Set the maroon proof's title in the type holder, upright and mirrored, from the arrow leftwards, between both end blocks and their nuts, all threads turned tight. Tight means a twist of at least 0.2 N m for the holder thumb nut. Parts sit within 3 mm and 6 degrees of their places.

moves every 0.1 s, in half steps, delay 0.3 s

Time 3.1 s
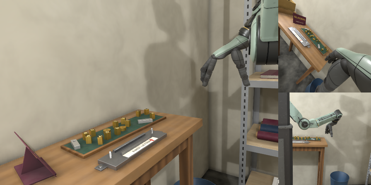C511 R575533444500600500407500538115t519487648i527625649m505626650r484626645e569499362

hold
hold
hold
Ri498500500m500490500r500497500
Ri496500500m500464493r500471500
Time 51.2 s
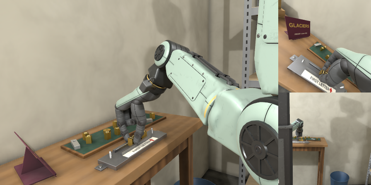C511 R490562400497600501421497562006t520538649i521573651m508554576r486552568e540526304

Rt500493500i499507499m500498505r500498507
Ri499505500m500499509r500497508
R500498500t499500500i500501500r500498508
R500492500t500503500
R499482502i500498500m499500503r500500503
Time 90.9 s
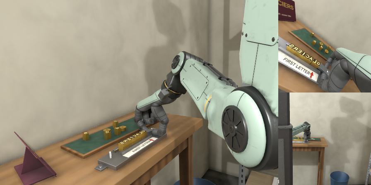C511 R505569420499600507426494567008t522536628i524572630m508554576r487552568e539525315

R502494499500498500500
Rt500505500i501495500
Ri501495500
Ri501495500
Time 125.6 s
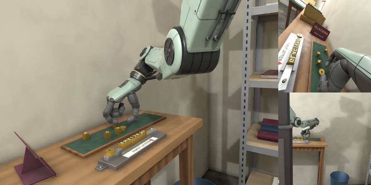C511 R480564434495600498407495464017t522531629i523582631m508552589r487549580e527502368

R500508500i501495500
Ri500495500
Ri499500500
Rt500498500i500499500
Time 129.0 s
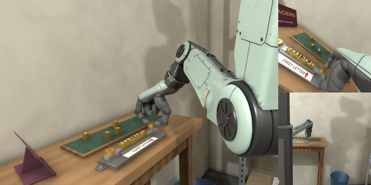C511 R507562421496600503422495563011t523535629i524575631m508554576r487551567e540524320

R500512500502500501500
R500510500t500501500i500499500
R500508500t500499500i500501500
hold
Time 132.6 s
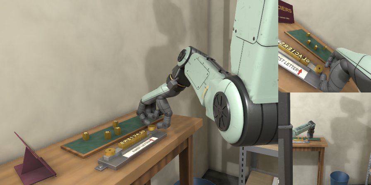C511 R509566428495600503422495562014t523533629i523580631m508552589r487549580e540523326

R535502496t504502499
R547502552t501501500
R527500571
R493500556
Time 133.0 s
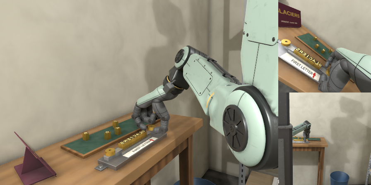C511 R506565416496600504422494562014t522533629i523579631m508552589r487549580e540525315

R461498503
R449498447
R476500428
R504502437t508503498
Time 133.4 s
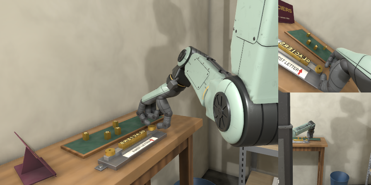C511 R507565428495600503422495562014t523533629i523579631m508552589r487549580e540523325

R533502495t504502498
R547502552t501500500
R528500573
R493500556
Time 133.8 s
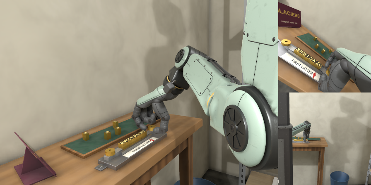C511 R506565415496600504422494562014t522533629i523579631m508552589r487549580e540525315

R461498503
R449498447
R474500427
R504502437t508503498
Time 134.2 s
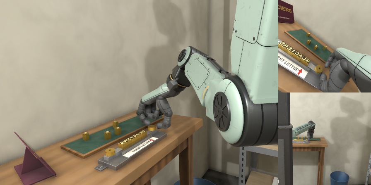C511 R508565428495600503422495562014t523533629i523579631m508552589r487549580e540523326

R535502496t504502498
R547502552t501501499
R527500571
R493500556
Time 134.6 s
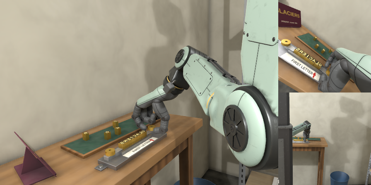C511 R506565416496600504422494562014t522533629i523579631m508552589r487549580e540525315

R461498503
R449498447
R474500427t502500501
R505504433t509501500
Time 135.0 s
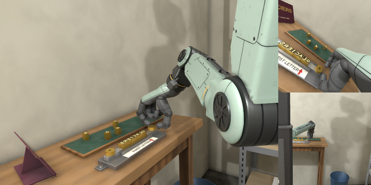C511 R507565428495600503422495562013t523534628i523579631m508552589r487549580e540523325

R530504490t508501499
R546502549t502500500
R528500573
R495500559
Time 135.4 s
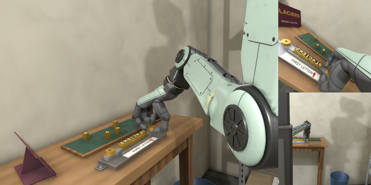C511 R506565416496600504422494562014t521533629i523579631m508552589r487549580e540525315

R463498504
R449498449
R468500447
R489502474t508502498
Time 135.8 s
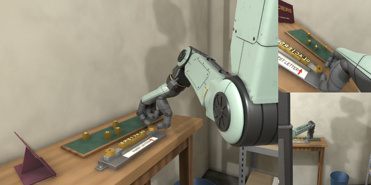C511 R508566428495600503422495562014t523533629i523579631m508552589r487549580e540523325

R509502505t506504497
R519502512
R520500510
Rt499503499
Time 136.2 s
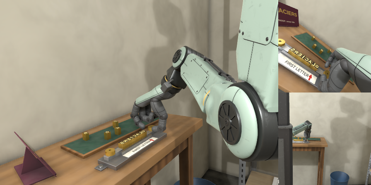C511 R504565420496600504422494562015t522532629i523579631m508552589r487549580e539525319

hold
Rt498501500
R498500499
R498500479t498501500
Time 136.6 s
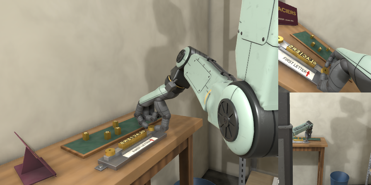C511 R507566421496600503422494562013t525534628i523579631m508552589r487549580e540524320

R499500456t498501500
R514500488t499500501
R537500543t500499500
R525500570t500499500
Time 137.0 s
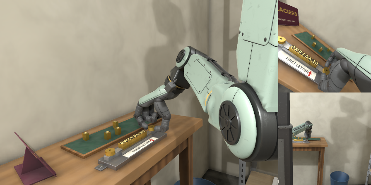C511 R506566418496600503422495562013t523534628i523580631m508552589r487549580e540525318

R492500560t500499500i499494498
R461498505i500498499
R449498447i500500499
R476500428i500501500
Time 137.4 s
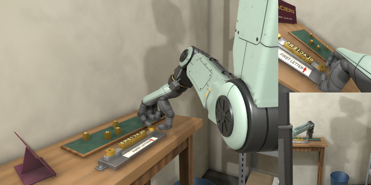C511 R509566426496600503422495562013t522534628i523580631m508552589r487549580e540524323

R505504433t510501500
R531502493t508502499i500500501
R547502552t502500499
R526500573t501500500
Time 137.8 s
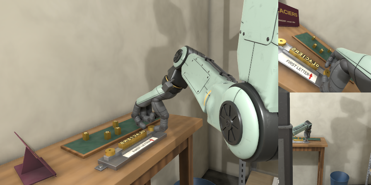C511 R504565417496600503422495562015t520532629i523580630m508552589r487549580e539525318

R493500556
R461498503i500499499
R449498447
R474500427
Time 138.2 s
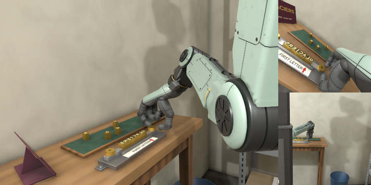C511 R509566424496600503422495562014t523533628i523580631m508552589r487549580e540524323

R505504435t509502499
R533504493t507502498
R548502550t502501499
R527500571
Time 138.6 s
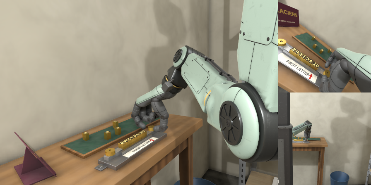C511 R504565417496600503422494562015t520532629i523579630m508552589r487549580e539525318

R493500558
R463498505
R449498447
R474500425t502500501
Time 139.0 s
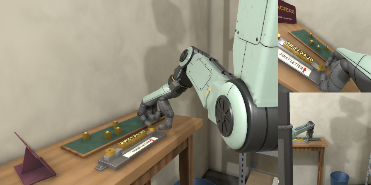C511 R509566426496600503422495562014t523534628i523580630m508552589r487549580e540524323

R504504432t509500500
R530504490t509501499
R546500549t502500499
R527500571t501500500
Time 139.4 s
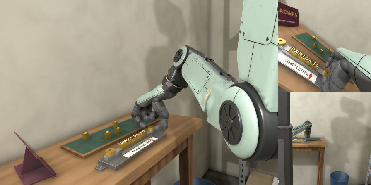C511 R504565417496600503422495562014t520533629i523580630m508552589r487549580e539525318

R493502558
R463498504i500499500
R449496447
R469500445
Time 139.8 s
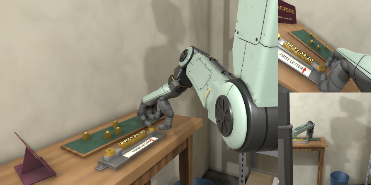C511 R509566426496600503422495562014t523533628i523580630m508552589r487549580e540524323

R493502469t510501499
R504504487t515501499
R511504493t516501499
R507502498t514502499
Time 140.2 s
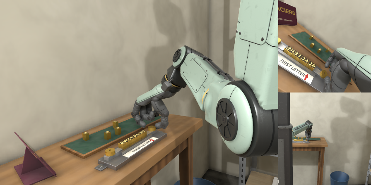C511 R505565422496600504422494562014t507533629i523580630m508552589r487549580e539524320

R504500501t511501499
R503500503
Rt503501499
R502500499t501500500
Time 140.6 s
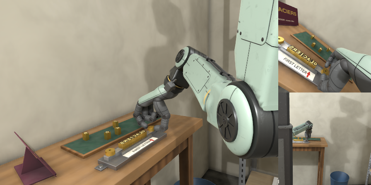C511 R506565421496600503422494562014t525533628i523580630m508552589r487549580e540524320

R499500483t496500500
R495500467t493500501
R512500495
R534500540t496499501
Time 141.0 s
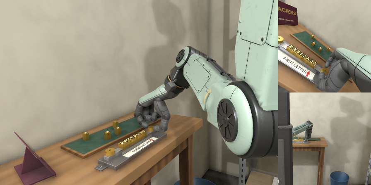C511 R506565421496600503422495562013t530534628i523580630m508552589r487549580e540524320

R527500556
R496500541
R466498496t499500500
R450498452
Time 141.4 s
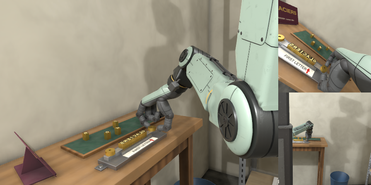C511 R509565421496600504422495562015t523534628i523582631m508552589r487549580e540524320

R469500443
R492504452t511501500
R509502478t509502499
R519502499t502501500
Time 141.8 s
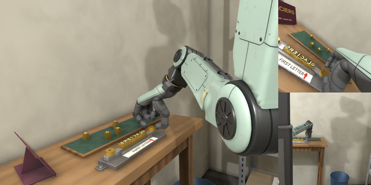C511 R505565423496600504422495563014t511533629i523580630m508552589r487549580e539524321

R523502513
R520500517t499500500
R518498518
R520498523
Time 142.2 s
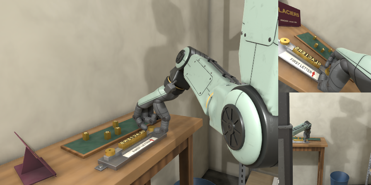C511 R506566417496600503422494562014t523533629i523580631m508552589r487549580e540525316

R521500521
Ri498498500
Ri497497500
hold
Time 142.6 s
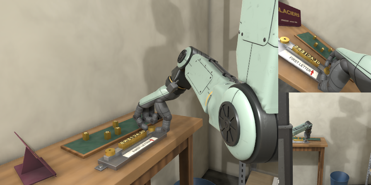C511 R507566418496600503421495561014t523533629i525581631m508552589r487549580e540525318

R519498520i497496500
R518500522i498495500
R517500526i498495499
R505502510i499493498
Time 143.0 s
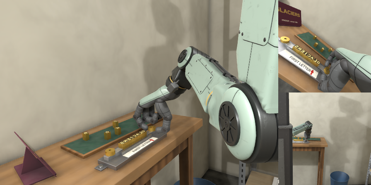C511 R507566418496600503420495560015t523533629i524582631m508552589r487549580e540525318

Ri499494498
R497498495i499495498
hold
R499500498i499495497
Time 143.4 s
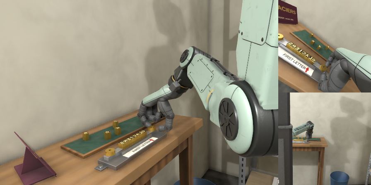C511 R509566422496600503422495562014t523533629i523580632m508552589r487549580e540524320

R491500495
R481500492
R481498480
R489500467
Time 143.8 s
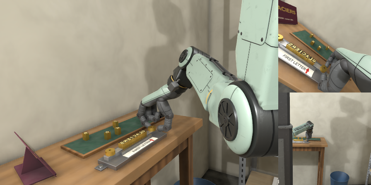C511 R508566422496600503422495563013t523533629i523579631m508552589r487549580e540524320

R503500478i499499499
R515500500i499502500
R517500513i499503501
R520500523
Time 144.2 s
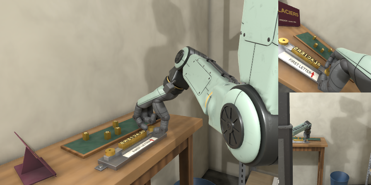C511 R505566417496600503422495562012t523533629i524576629m508552589r487549580e540525316

R525498528i499502502
R528498532i498503502
R527498533
Ri497503503
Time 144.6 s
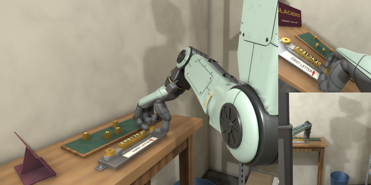C511 R506566417496600503421495561012t523533629i524578629m508552589r487549580e540525317

hold
Ri496503503
hold
R523500536i495503503
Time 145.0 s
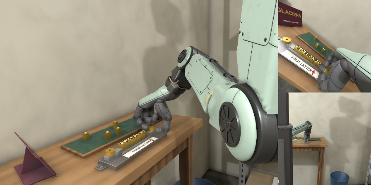C511 R506566417496600503420495560013t523533629i526579629m508552589r487549580e540525318

R518500539
Ri494504504
Ri494506504
R523498536i494508504
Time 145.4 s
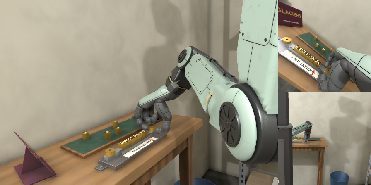C511 R506566417496600503420495560012t523533629i525578629m508552589r487549580e540525318

Ri493508504
Ri493510505
R522498538
R519498539i493511505
Ri493513505
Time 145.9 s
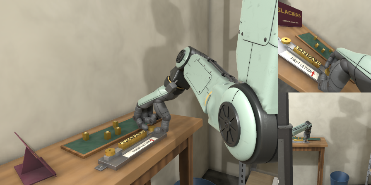C511 R505566417496600503420495560011t523533629i524576629m508552589r487549580e540525318

Ri492514505
Ri492515506
Ri492516506
Ri491516505
